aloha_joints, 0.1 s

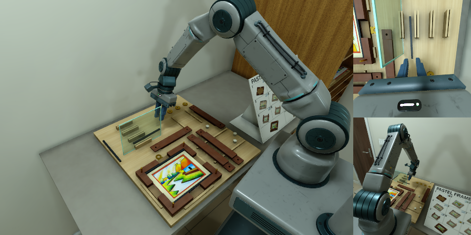R joints -8 48 -11 94 35 42 67, 616 62 98, 2 25 -97, 100 -7 0, 20. Torso joints 592. Base. Camera 61 612 731, 49 -60 -63, -75 -66 4
[-0.144, 0.846, -0.191, 1.648, 0.618, 0.732, 1.176, 0.18, 0.592, 0.000, 0.000, 0.000]

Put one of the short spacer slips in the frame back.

[-0.127, 0.914, -0.165, 1.644, 0.654, 0.666, 1.156, 0.18, 0.592, 0.000, 0.000, 0.000]
